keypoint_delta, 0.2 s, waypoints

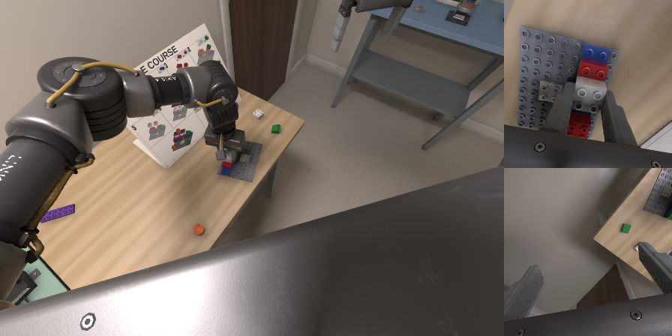R 240 293 479, 0 100 0, -96 0 -27, 110. L -80 622 385, 0 100 0, -97 0 24, 30. Camera 686, 0 88 48, 100 0 0

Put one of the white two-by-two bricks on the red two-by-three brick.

R500501503500500499500500499 L500504500530500493471500508
